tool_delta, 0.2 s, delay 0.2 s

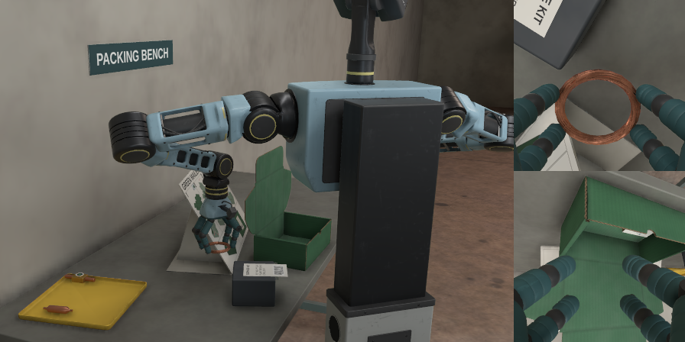R 318 521 1752, -74 68 -5, 4 -2 -100, 35, tips 19 -26 131, 19 26 131, -19 25 131, -19 -25 131. L -99 589 1441, 0 100 0, -84 0 -54, 58, tips 19 36 131, 19 -38 131, -19 -37 131, -19 34 131. Base. Camera 1493, 0 26 97, 100 -2 0

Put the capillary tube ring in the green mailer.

R500500500500500500501t500500499i500500500m500500499r500500500 L518383488501500540485t500492499i500513499m500514498r500487498 B500500500
